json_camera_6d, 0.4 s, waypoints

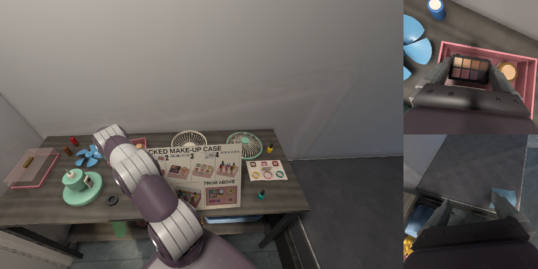R 498 493 279, 68 19 71, 47 63 -62, 94. L -444 83 990, -17 17 97, 96 -19 20, 89. Base. Head 42 46. Camera 805, 0 -69 -72
{"right": {"position": [0.498, 0.493, 0.279], "rotation": [0.569, -0.749, -0.339, 0.467, 0.634, -0.617], "gripper": 0.094}, "left": {"position": [-0.444, 0.083, 0.990], "rotation": [-0.218, -0.967, 0.135, 0.961, -0.189, 0.203], "gripper": 0.089}, "base": [0.000, 0.000, 0.000], "head": [0.726, 0.803]}

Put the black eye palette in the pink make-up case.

{"right": {"position": [0.498, 0.493, 0.279], "rotation": [0.570, -0.749, -0.339, 0.467, 0.635, -0.616], "gripper": 0.094}, "left": {"position": [-0.444, 0.083, 0.991], "rotation": [-0.220, -0.967, 0.132, 0.963, -0.193, 0.190], "gripper": 0.094}, "base": [-0.001, 0.000, 0.000], "head": [0.725, 0.803]}
